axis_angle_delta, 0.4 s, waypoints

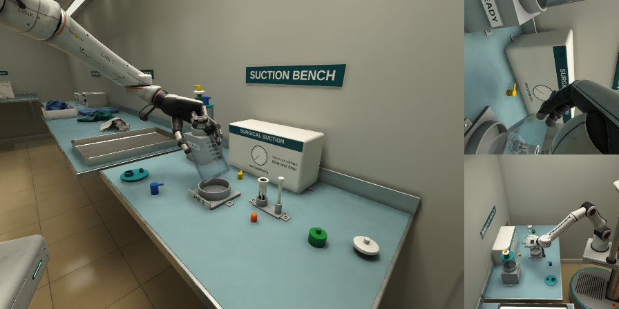R 610 315 169, 19 -70 -69, 96 26 -1, 92, tips 22 9 177, 34 123 178, 9 123 178, -14 58 81, -30 58 74. Base. Camera 423 -357 393, 38 86 -35, 91 -40 1

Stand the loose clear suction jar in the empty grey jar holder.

position: 0.5 -1.6 1.3; rotation: 0.97 0.24 0.00 14.4; gripper: 7.8; thumb: 0.0 2.0 -0.1; index: -0.1 -1.2 0.0; middle: 0.0 -1.1 -0.1; ring: 0.0 0.2 -0.2; little: 0.0 0.0 -0.1
base: 0.0 0.0 0.0
